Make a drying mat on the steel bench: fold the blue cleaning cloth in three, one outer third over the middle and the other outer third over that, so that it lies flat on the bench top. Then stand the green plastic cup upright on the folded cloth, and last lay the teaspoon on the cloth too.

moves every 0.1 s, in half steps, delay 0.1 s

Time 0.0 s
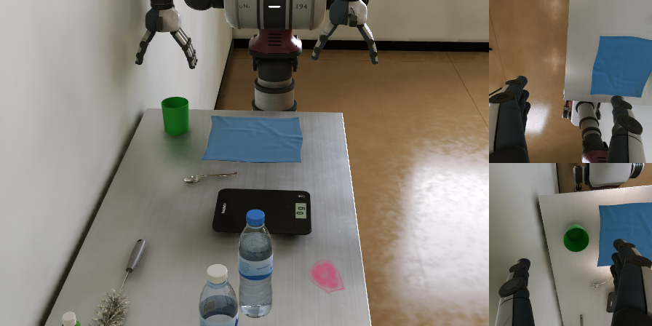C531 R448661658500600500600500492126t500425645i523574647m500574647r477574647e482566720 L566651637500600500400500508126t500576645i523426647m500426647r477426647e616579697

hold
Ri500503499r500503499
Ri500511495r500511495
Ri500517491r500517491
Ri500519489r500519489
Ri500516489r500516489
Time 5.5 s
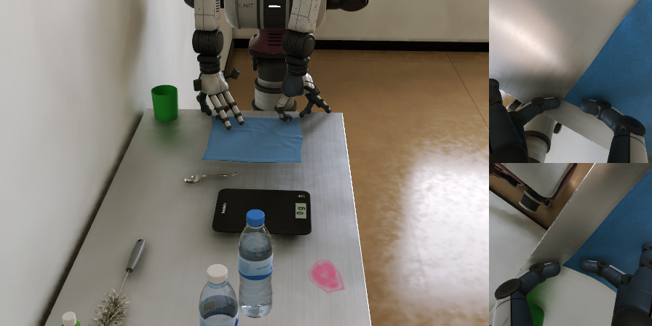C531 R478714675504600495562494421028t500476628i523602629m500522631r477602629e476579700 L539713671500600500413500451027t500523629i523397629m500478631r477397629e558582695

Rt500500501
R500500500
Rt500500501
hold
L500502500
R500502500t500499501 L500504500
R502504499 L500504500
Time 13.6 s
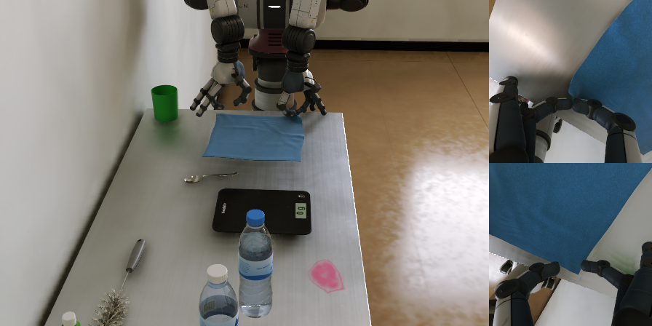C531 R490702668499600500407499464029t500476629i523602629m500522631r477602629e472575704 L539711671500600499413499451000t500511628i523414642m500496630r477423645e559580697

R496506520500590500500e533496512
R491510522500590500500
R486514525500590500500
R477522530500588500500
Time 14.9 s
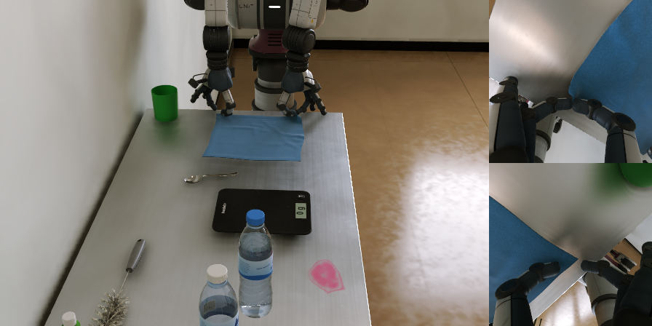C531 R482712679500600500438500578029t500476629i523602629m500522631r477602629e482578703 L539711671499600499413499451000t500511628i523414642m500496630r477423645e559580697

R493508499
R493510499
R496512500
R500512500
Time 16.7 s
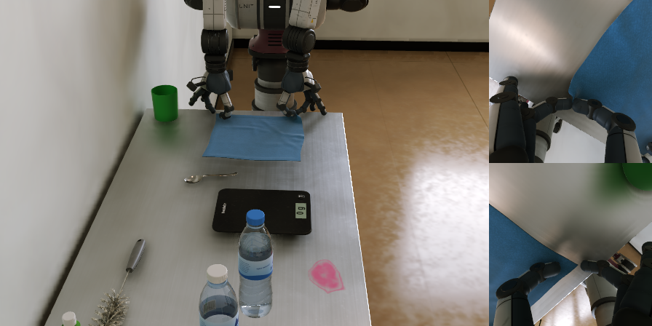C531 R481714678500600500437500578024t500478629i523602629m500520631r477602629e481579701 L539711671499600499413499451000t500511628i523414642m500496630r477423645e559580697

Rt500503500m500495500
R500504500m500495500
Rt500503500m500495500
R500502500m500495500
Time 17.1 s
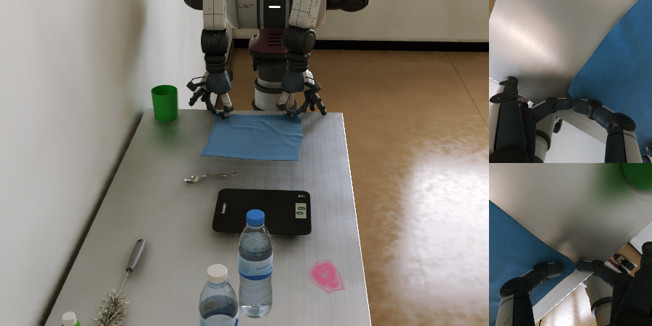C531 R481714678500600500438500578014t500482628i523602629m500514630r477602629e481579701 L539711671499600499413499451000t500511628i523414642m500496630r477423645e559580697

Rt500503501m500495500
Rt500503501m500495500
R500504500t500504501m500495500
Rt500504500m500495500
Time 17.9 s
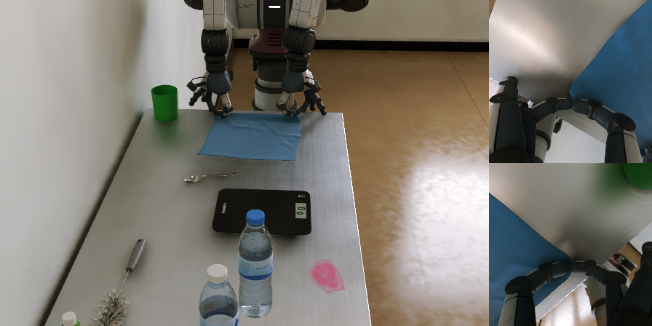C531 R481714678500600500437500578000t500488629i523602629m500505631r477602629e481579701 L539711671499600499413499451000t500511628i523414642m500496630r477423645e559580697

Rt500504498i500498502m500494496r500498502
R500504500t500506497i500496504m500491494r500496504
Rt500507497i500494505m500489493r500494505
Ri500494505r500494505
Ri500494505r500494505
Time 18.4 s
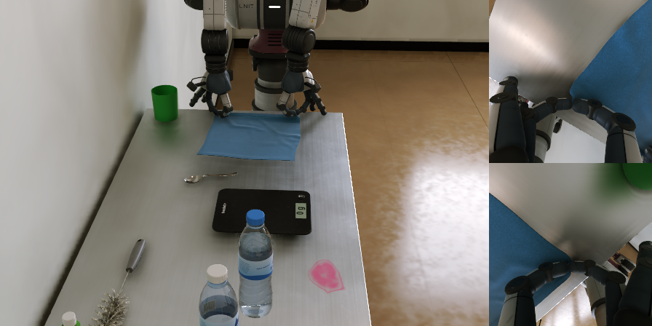C531 R481714679500600500437500578000t500488628i523599632m500504631r477599632e481579701 L539711671499600499413499451000t500511628i523414642m500496630r477423645e559580697

Ri500493505r500494505
Ri500493505r500493505
Ri500493504r500494504
R500500500500502500500i500493504
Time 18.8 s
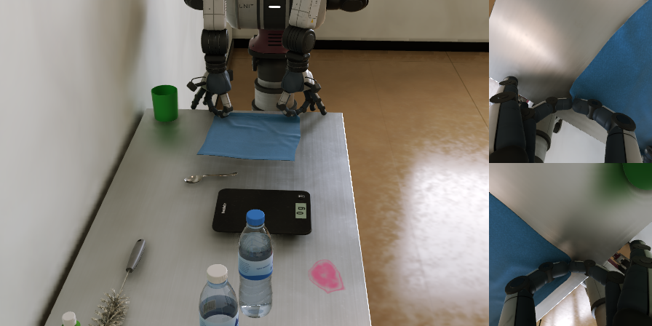C531 R481714679500600500437500578000t500488628i523591638m500504631r477592638e481579701 L539711671499600499413499451000t500511628i523414642m500496630r477423645e559580697

R500492500i500493504r500496502
R500486500t500505497i500493504m500490494r500496502
R500484500t500504498i500494503m500492495r500495503
R500488500t500505497m500491494r500495502
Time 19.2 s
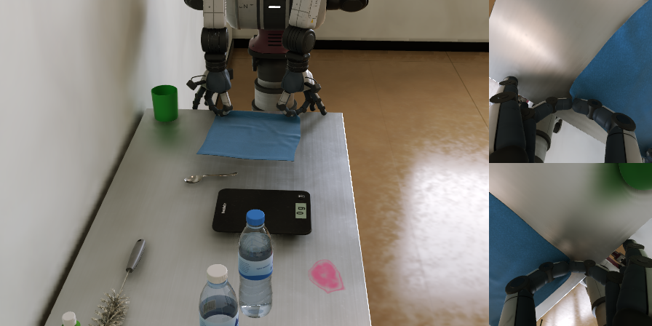C531 R481712679500600500438500579000t500489628i523584643m500504631r477585642e481578703 L539711671500600499413499451000t500511628i523414642m500496630r477423645e559580697

R499494498i500496502m500491495r500496502
Rt500503499i500496502m500494497r500497501
Ri500499500
Ri500502499r500501499
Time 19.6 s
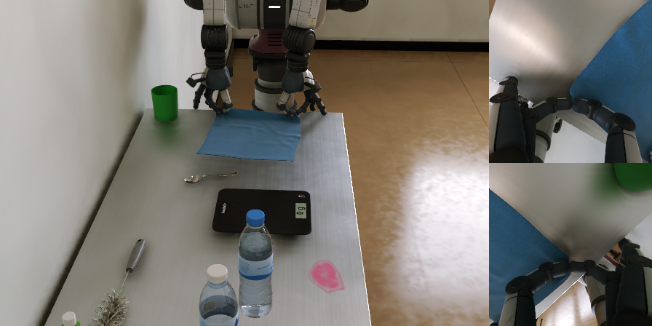C531 R481711679500600500438500579000t500488629i523579644m500505631r477580644e481577704 L539711671499600499413499451000t500511628i523414642m500496630r477423645e559580697

R500500500i500503498r500502499
Ri500503498r500503499
Ri500503499r500502499 L500490496
Ri500502499 L498478492
Ri500500501 L490468489
Rt500504498i500498501m500493496r500499500 L479462490
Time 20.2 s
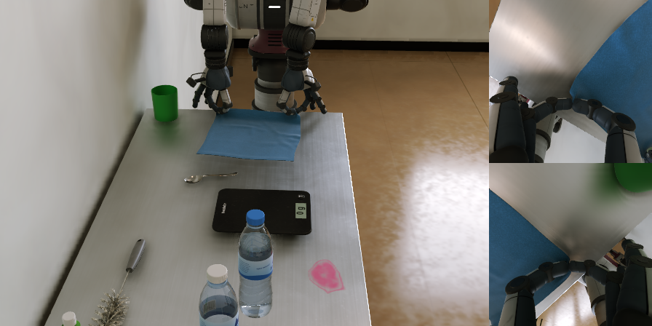C531 R481711678500600500438500579000t500488629i523584642m500505631r477583643e481577704 L539709670499600499413499451000t500511628i523414642m500496630r477423645e560578698

Rr500498501 L473464482
Rr500498501 L470472472i500500499
Ri500498501r500498501 L472480463
Ri500497501m500492495r500497501 L475484459i500501500
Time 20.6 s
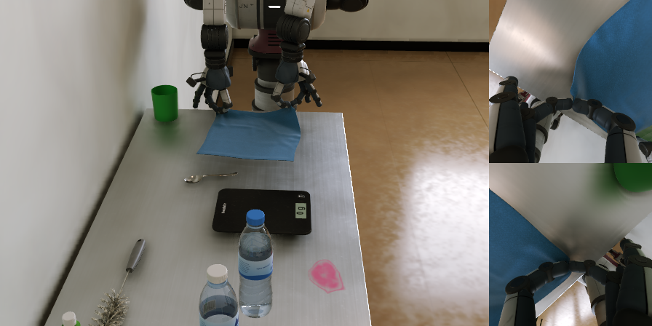C531 R481711679500600500438500579000t500488629i523582643m500505631r477581643e481577704 L533701665500600499413499451000t500511628i523415642m500496630r477423645e560576700

Rr500497501 L477490455i500505502
Ri500498501r500498501 L479496454i500506503e500518478
Rt500505498i500498501 L481500454i500506503e500522473
L481504454
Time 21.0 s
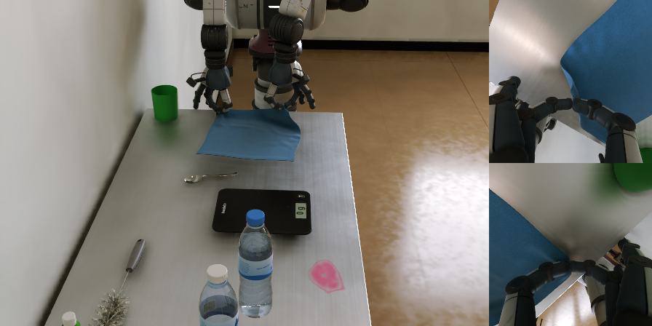C531 R481711679500600500438500579000t500488629i523579644m500505631r477578644e481577704 L529699657500600500413499451000t500511628i523419643m500496630r477423645e560579697

L479510454
Rt500505497 L477516460
L479520463
Rt500504498r500499501 L484524468e495532473
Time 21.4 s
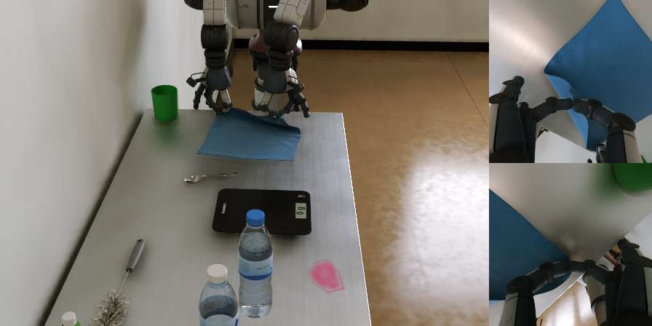C531 R481711679500600500438500579000t500489629i523579645m500505631r477578645e481577704 L524701648500600500413500451000t500511628i523422645m500496630r477423645e558585691

R499488498502502499500t500503498i500501500m500494496r500501500 L487528475e500532473
R500476496i500503499r500503499 L492532479e503530474
R500466491500502500500i500504498r500504498 L500530487e501524479
R499462485500502500500r500504498 L505526493e502518486
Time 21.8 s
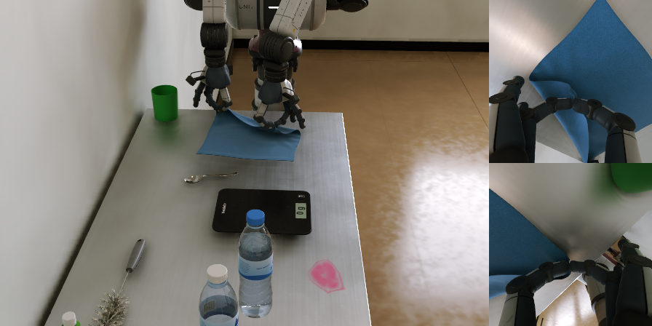C531 R481707678500600501439500579000t500488629i523581644m500505631r477580644e481574707 L521708642500600500413499451000t500511628i523422645m500496630r477423645e557593685

R497464477500504500500m500493496 L512518496e500512491
R495468467500506500500t500504498r500501500 L515508495e502500499
R494472461500508500500i500499500r500499500 L518502495
R493480459500508500500r500498501 L520502499
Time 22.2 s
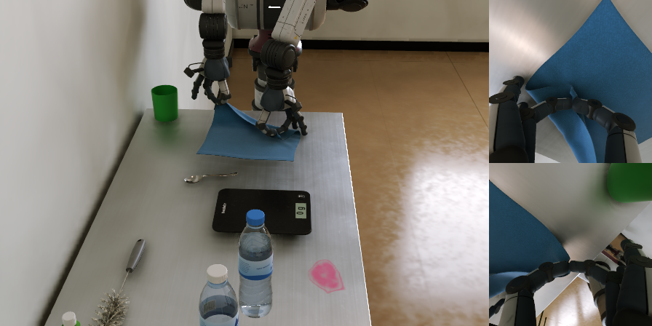C531 R480701673500600500441500581000t500488629i523583643m500505631r477583643e482572710 L523710641500600500413500451000t500511628i523422645m500496630r477423645e557594684

R493488454500508500500i500498501 L521502498
R493496450500508500500i500498501m500492495r500498501 L521502496
R493502450500510500500i500497501r500497501 L521502496
R494508452500510500500i500498501 L522502495
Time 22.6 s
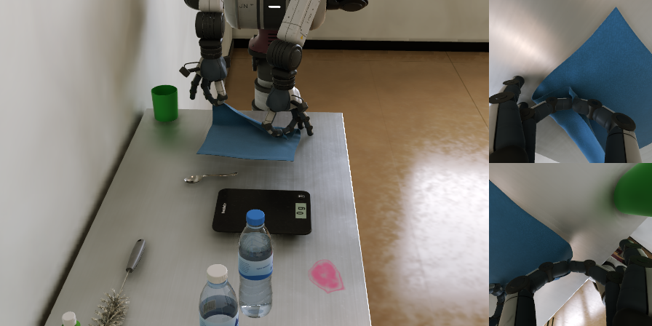C531 R478698664500600501446500584000t500488629i523581644m500505631r477581644e482574708 L528711640500600500413500451000t500511628i523422645m500496630r477423645e559593684

R493516454498508501500i500498501 L522502495
R494522458498508501500t500505498 L522502495
R495528464500508500500t500505497r500499500 L521500496
R496534470500506500500m500491494 L518500495
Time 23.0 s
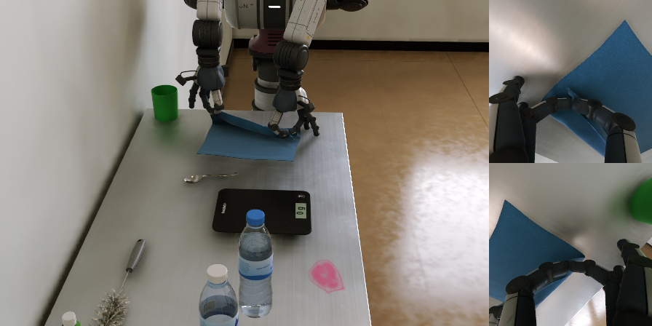C531 R477701654500600500452500588000t500489629i523578645m500505631r477578645e483579702 L532711640500600500413500451000t500511628i523422645m500496630r477423645e562593683

R496540479 L516502496
R497544486498502501500 L514502497
R499532494t500505497 L511502499
Rm500490494
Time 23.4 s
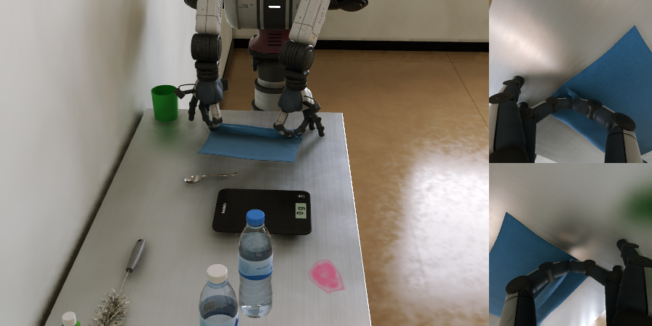C531 R476709650500600501454499589000t500489629i523578645m500505631r477577645e483586695 L535710639500600500413500451000t500511628i523422645m500496630r477423645e564592683

hold
Rt500506497
hold
Rt500503497i500505498m500495495r500505498 Lt500497498i500496498m500505496r500495498
Rt500495499i500513493m500506498r500512494 Lt500505500i500485492m500494499r500484491
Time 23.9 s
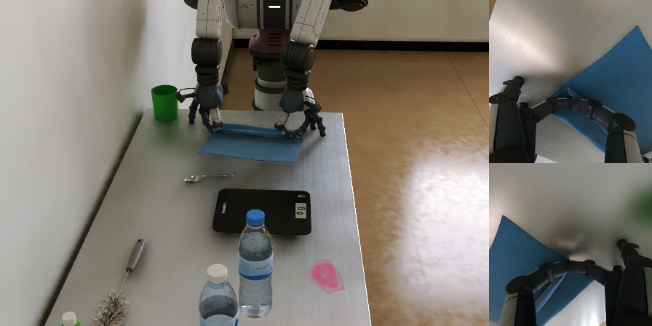C531 R476710649500600500455500589000t500489629i523578645m500504631r477577645e483587694 L536711639500600500413500451000t500511628i523422645m500496630r477422645e564592683

Rt500489500i500518489m500516499r500517491 Lt500511501i500486492m500484500r500486492
Rt500488501m500518501r500519488 Lt500512502i500482488m500483500r500482487
Ri500512492r500514489 Lt500509501r500487490
Ri500508494 Li500491492
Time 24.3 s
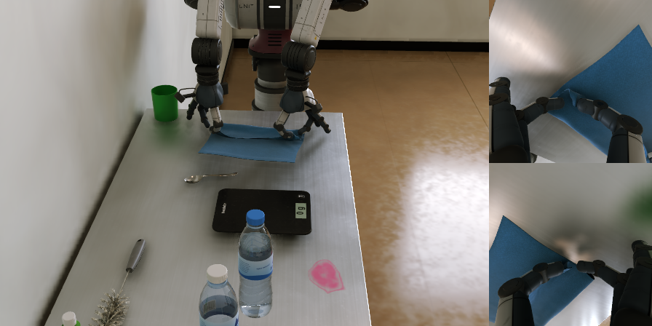C531 R476710649500600500455500589021t500480629i523595635m500519630r477597634e483587694 L536711639500600500413499451021t500521629i523404635m500482630r477404634e565592682

Ri500506495m500502500 Lm500498500
Rr500504496 Lt500501500i500497498
Rr500504496 Li500498498r500499499
L500498500i500497497
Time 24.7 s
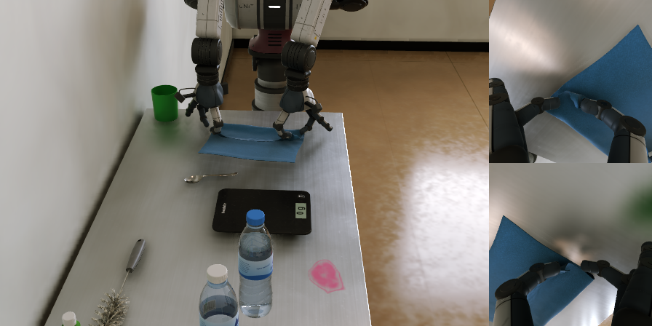C531 R476710649500600500455500589028t500476629i523602629m500522631r477598633e483587694 L536711639499600499413499451028t500524629i523400631m500478630r477398630e565592682

R499490498e493494504 L499488498
R499474498500496500500 L499478498500502500500
R499466489500480500500r500504496 L497468490500516500500
R496466479500458500500 L497466481500534500500
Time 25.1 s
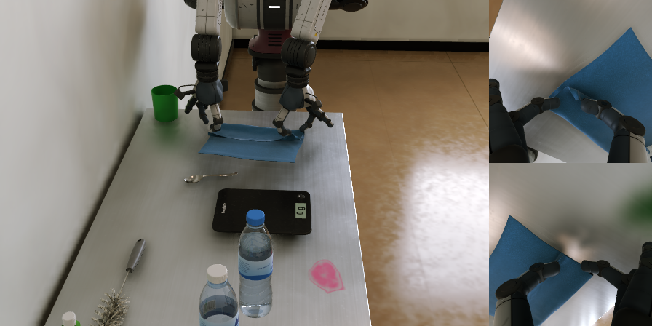C531 R476707649500600500452500588028t500476629i523603629m500522631r477598633e482585696 L536708639500600499412499453028t500524629i523398629m500478630r477398629e565591683

R495478467502436499500 L496476466500554500500
R494490461500422500500 L494488456500568500500e534528469
R492500457500416500500r500504496 L491498451500576500500e533540463
R492500457500416500500 L493500450500576500500e531544464
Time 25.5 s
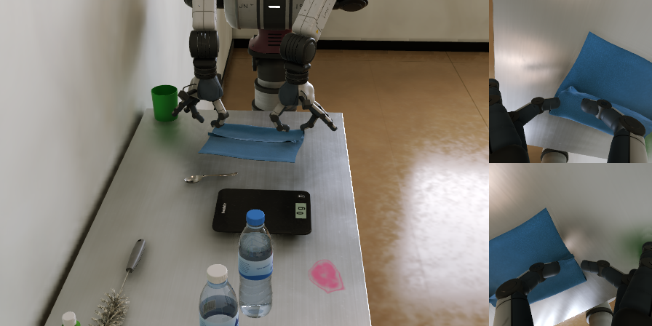C531 R475703642499600500417499556028t500476629i523603629m500522631r477598633e476585695 L535703631499600500400499492028t500524629i523398629m500478630r477398629e571592681

R493500459500418500500 L494500452500578500500
R493500459500416500500 L494500452500578500500
R493502459500416500500r500504496 L492502453500578500500
R492504457499416498500e447532480 L491506451498576501500
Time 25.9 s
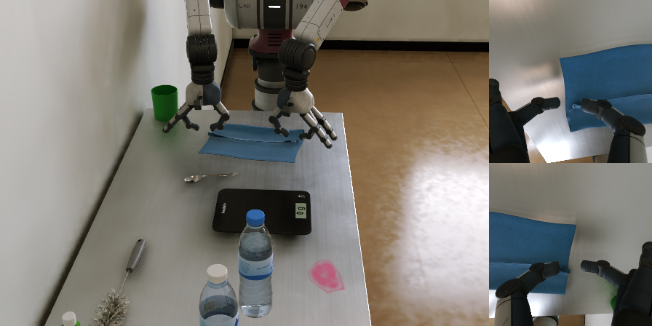C531 R473703632499600501401499490028t500476629i523603629m500522631r477598633e465591690 L533703620500600501416499554028t500524629i523398629m500478630r477398629e576604672

R493516459499422498500 L493520454498570501500
R492532462500430500500 L494534458500558500500
R495540471500452500500 L495540469500540500500
R497538481499474498500r500504496 L497536481500522500500
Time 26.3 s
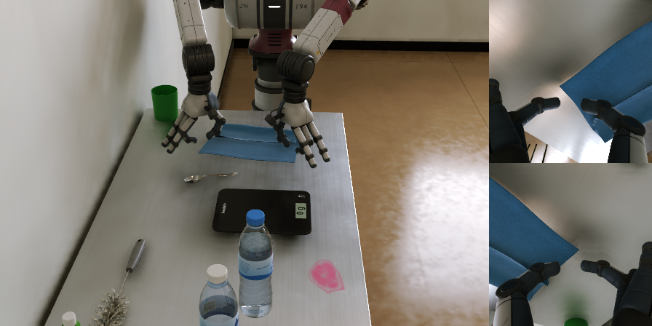C531 R472707625499600500416500446028t500476629i523603629m500522631r477598634e458598685 L532708612500600501443499582028t500524629i523397629m500478630r477398629e576613668

R498524492497490499500 L496522493
L499508498
hold
R500500500500500500500r500504497
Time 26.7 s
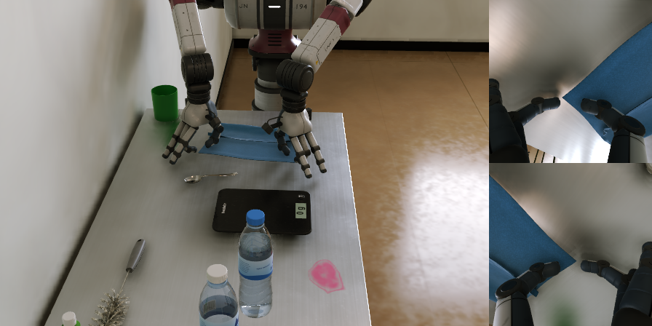C531 R471712623500600499420499440028t500476629i523603629m500522631r477597634e457603683 L531712610500600501448499585028t500524629i523397629m500478630r477398629e574619667

hold
hold
R501504502r500504496 L502504499
R501508502 L502508499
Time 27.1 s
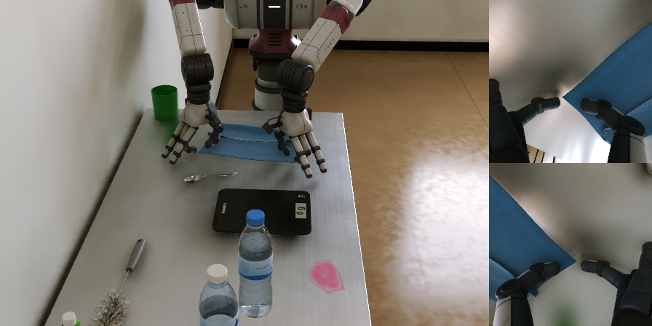C531 R471712623500600500420500440028t500476629i523603629m500522631r477600632e457603683 L532712610500600501448499585028t500524629i523397629m500478630r477398629e575619667

R501512502r500504497 L504512498
R500512500r500503498 L502512499
R501512502r500503497 L502512499
R500500500 L500500500
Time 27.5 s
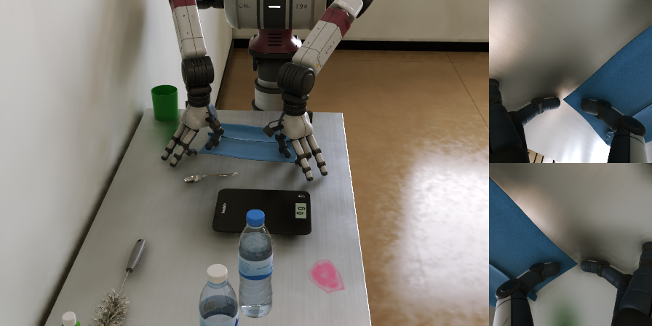C531 R471714623500600499420500440028t500476629i523603629m500522631r477602630e457604682 L532714610500600501448499585028t500524629i523397629m500478630r477398629e575620667

Rr500502498
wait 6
R500504500 L500502500
L500504500
R500506500t500501500m500498500r500502498 Lt500498500m500501500
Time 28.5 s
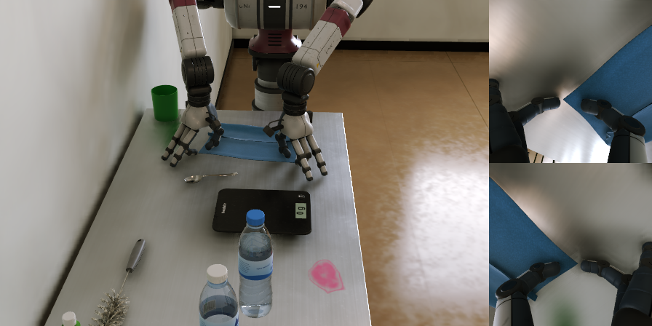C531 R471714623500600500420500440028t500477629i523603629m500522630r477601631e457604682 L532714610500600501448499585028t500524629i523397629m500478630r477398629e575620667

R500506500t500504500m500495500 Lt500495500m500505500
hold
Rm500495500 Lm500504500
Rt500503501m500495500 Lt500497500m500504500
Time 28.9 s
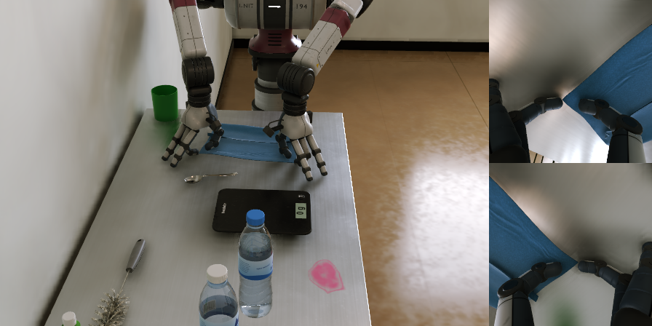C531 R472714623500600499420500440020t500480628i523603629m500517630r477601631e457604682 L532714610500600501448499585019t500520628i523397629m500483630r477398629e574620666

Lm500504500
Rt500503501m500496501 L502504499t500497500m500504500
Rt500503501m500496501 Lt500497500m500504500
Rt500503500m500495500 Lt500496501m500504501
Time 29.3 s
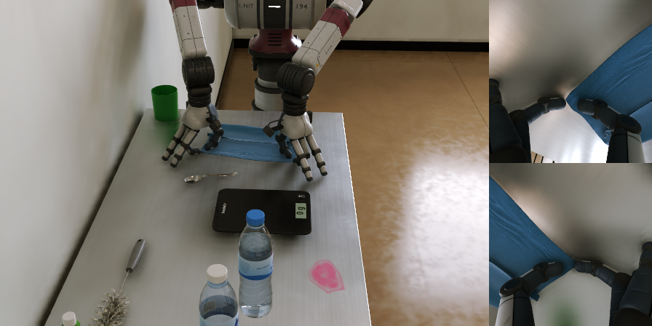C531 R472714623500600499420500440013t500482629i523603629m500512631r477601631e457604682 L532714610500600501448499585013t500518628i523397629m500487630r477398629e574620666

R497504499t500504501m500495500r500502498 Lm500504501
Rt500504500m500495500 Lt500501500m500505500
Rt500499500m500495500 Lm500505500
Rm500495500 Lm500505500
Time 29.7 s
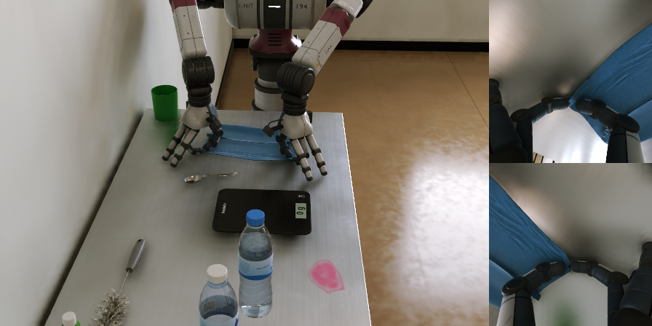C531 R472714623500600500420500440004t500485628i523603629m500506631r477600631e457604682 L532714610500600501448499585007t500517628i523397629m500492630r477398629e574620666

R498504501m500495500 Lm500505500
Rm500495500 Lt500501501m500505500
Rt500503500i500499501m500498498r500502498 Lm500505500
Rt500507499i500495504m500495496r500499501 Lt500497500m500501499
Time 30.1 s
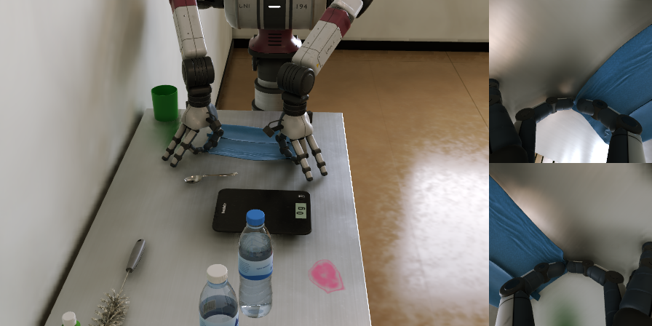C531 R472714623500600499420499440001t500483628i523603629m500501630r477600631e457604682 L532714610500600501448499585002t500518628i523397629m500498630r477398629e574620666

R500506500t500509497i500494505m500492494r500495504 Lt500494499i500504503m500504497r500503502
Ri500494505r500493506 Lt500492498i500506505m500508495r500505504
Ri500494505r500492506 Lt500492498i500506505m500508495r500506505
R498504501i500494505r500494505 Li500506505m500509495r500506505
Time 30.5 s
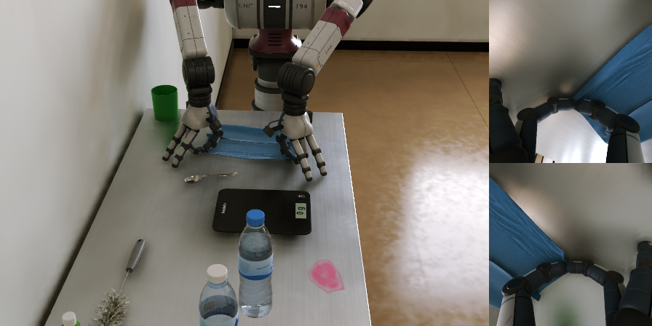C531 R472714623499600499420499440000t500486628i523599632m500502630r477599633e458604682 L532714610500600500448500585000t500515628i523400631m500498630r477400631e574620667

Ri500494505r500494505 Lt500493497i500506505r500506505
Ri500494505r500494505 Li500506505r500506505
Rt500507497i500494505r500492506 Lt500493497i500506505m500510494r500506505
Ri500493505m500491494r500492506 Li500506505r500506505
Ri500492505 Li500506505r500506505
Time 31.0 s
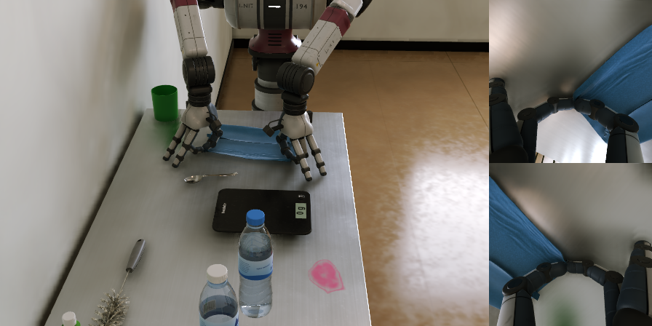C531 R471714623499600498420498440000t500486628i523596635m500502630r477596635e458603682 L532714609500600499448501585000t500514629i523402633m500498630r477402633e574620667

R501504502i500493505 L500504500i500507505
R501498502504500496500 L501496502504502503500i500509506r500506505
R503492501506500495500i500493504 L500484504r500507505
R503488501i500493504 L501472506t500493496r500507505
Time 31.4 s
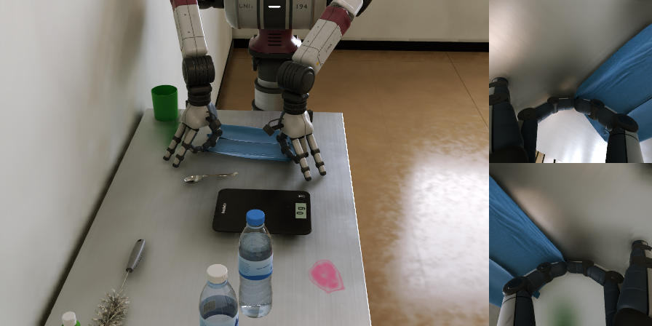C531 R471713623499600499420499440000t500486628i523594637m500502630r477594637e458603682 L532713610500600500448500586000t500514629i523406637m500498630r477405636e575619667

R501488502i500493504 L502470508i500507504
Ri500493504 L501480506i500507504
Ri500493504 Li500507504
Ri500493504 Li500507503
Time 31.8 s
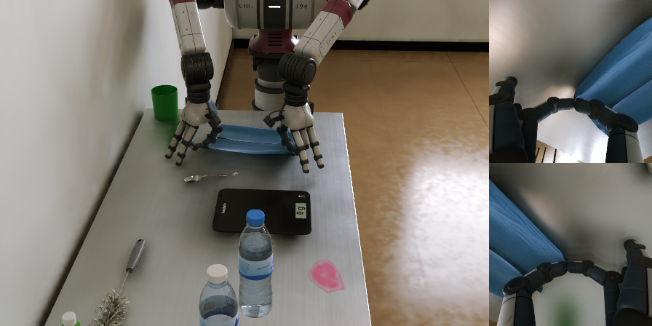C531 R471711623500600501420501440000t500486628i523585642m500502630r477589640e457603683 L532708611499600501448499586000t500514629i523415642m500498630r477413641e576615668

Ri500494503
Li500504502
Ri500496502
Ri500496502 L496490506
L489472519
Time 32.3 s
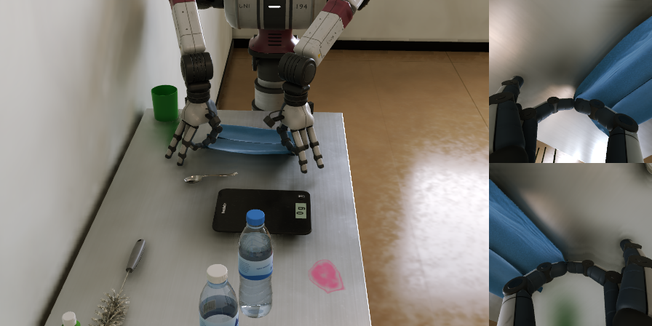C531 R471711623500600501420501440000t500486628i523582643m500502630r477589640e457602683 L532708611499600501448499586000t500514629i523422645m500498630r477413641e576615668

L481464530
Rm500490494 L480470537
L484480539
L489484541
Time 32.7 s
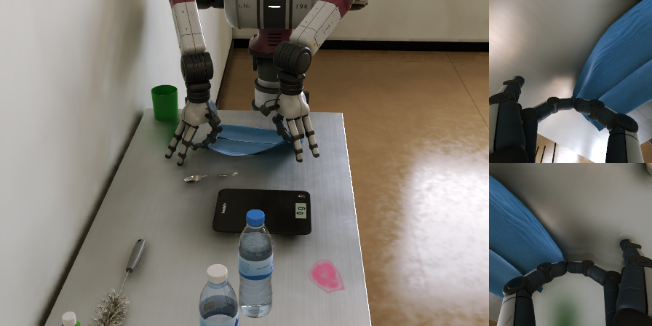C531 R471711623500600501420501440000t500486628i523582643m500502630r477589640e457602683 L529702616499600500448499586000t500514629i523422645m500498630r477413641e576608670

L493488544
L497492547e508472512
L498498546e510476511
L498504546e508478512
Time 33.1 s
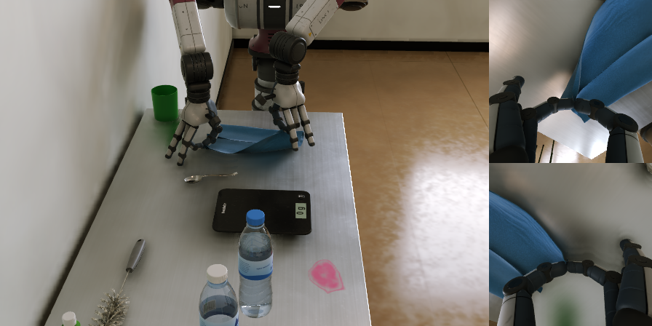C531 R471711623500600500420501440000t500486628i523582643m500502630r477589640e457602683 L527699626499600500448499586000t500514629i523422645m500498630r477413641e577601674

L497510544
L497514542
L497518538
L498522532
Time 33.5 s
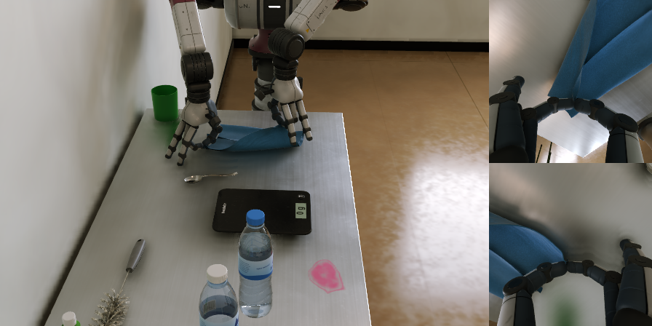C531 R471711623500600500420500440000t500486628i523582643m500502630r477589640e457602683 L527701635499600501448499586000t500514629i523422645m500498630r477413642e577597676

R501494502 L500528527
R501480502 L501532520
R502468508 L503532514
R503462514 L505530506
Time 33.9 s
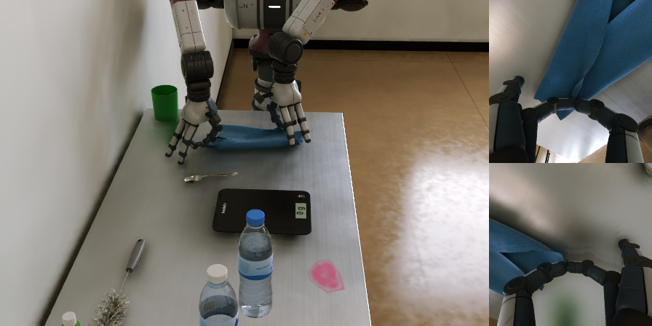C531 R472709624500600501420501440000t500486628i523579645m500502630r477589640e457601684 L527706641499600501448499586000t500514629i523422645m500498630r477413642e575596677

R505462522i500499500 L512520501
R506466530 L514508497
R508472538 L517502498
R510478542 L518502495
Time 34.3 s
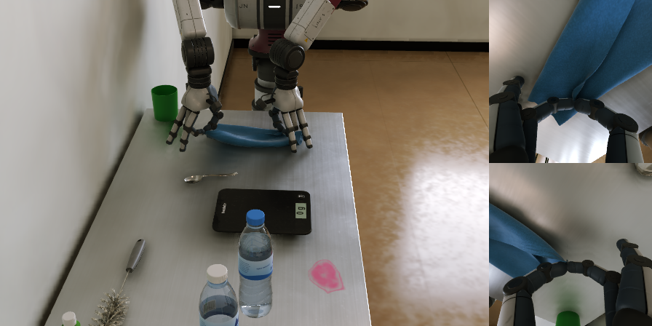C531 R473701629501600501420501440000t500486628i523578645m500502630r477589640e457592690 L529710641499600500449499586000t500514629i523422645m500498630r477413641e576597676

R509486545 L520502495
R509494549 L518502495
R510500551 L518502495
R511506548e499480516 L519502497e521506496
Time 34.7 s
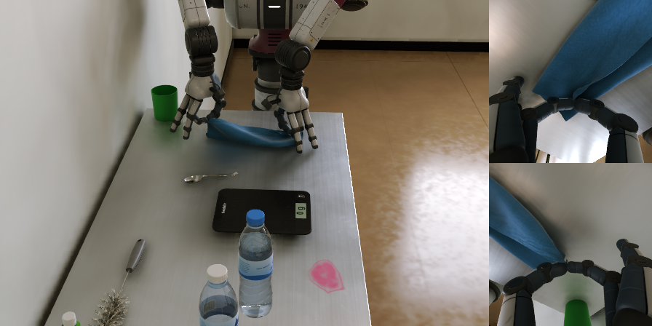C531 R475698639501600501420501440000t500486628i523578645m500502630r477589640e458585695 L533711640499600500449499586000t500514629i523422645m500498630r477413641e578597676

R511514544 L519502497
R510522542502500499500 L518502495
R508528538 L516502496
R506532530 L513502495
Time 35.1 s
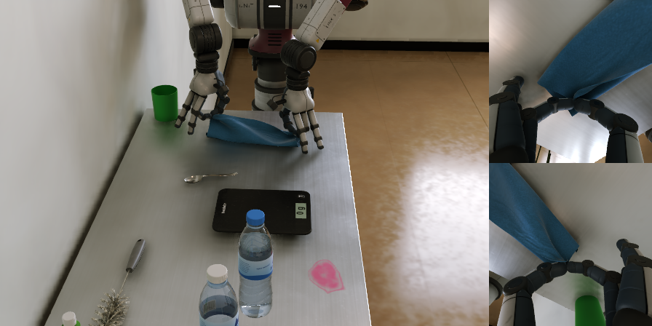C531 R477701648501600501420501440000t500486628i523578645m500502630r477589640e458583696 L536711640499600500449499586000t500514629i523422645m500498630r477413641e581597676

R505538522 L513502495
R503544514 L512502496
R502536508 L508502498
hold
